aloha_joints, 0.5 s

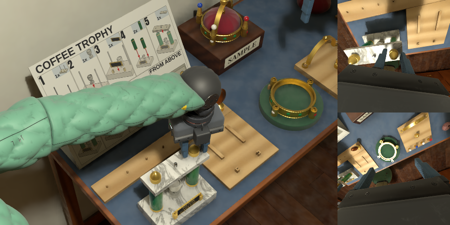R joints 129 62 -111 94 -72 103 -150, 743 -494 1096, 0 0 -100, 0 -100 0, 110. L joints 126 21 -112 115 -61 71 74, 604 -64 954, 0 0 -100, -15 -99 0, 36. Torso joints 466. Camera 17 292 1935, 56 -28 -78, -44 -90 0
[2.207, 0.374, -1.954, 2.004, -1.071, 1.240, 1.284, 0.33, 2.255, 1.085, -1.929, 1.635, -1.251, 1.801, -2.611, 1.00, 0.466]

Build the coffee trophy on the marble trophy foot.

[2.348, 0.312, -2.106, 2.007, -0.952, 1.104, 2.144, 0.33, 2.255, 1.084, -1.929, 1.634, -1.251, 1.801, -2.611, 1.00, 0.466]
